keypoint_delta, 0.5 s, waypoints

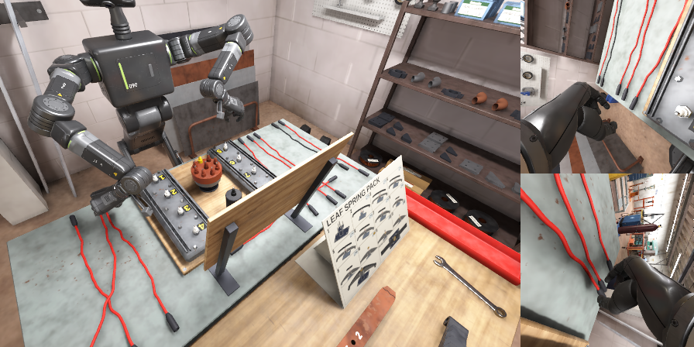R -511 719 560, -43 77 47, -74 0 -68, 17, tips 15 25 124, 15 70 126, 6 44 75, -10 40 67, -21 39 60. L -97 606 997, -19 89 41, -96 -8 -28, 17, tips 15 -25 124, 15 -69 126, 6 -44 75, -10 -41 66, -21 -39 59. Base. Camera 764, 3 68 73, 100 -5 0

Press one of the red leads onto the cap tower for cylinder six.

R500500500504500503497500497t500500500i500500499m500500500l500500500 L550595534477490498477485521t500500500i500500500m500500500r500500500l499500501 B500500500
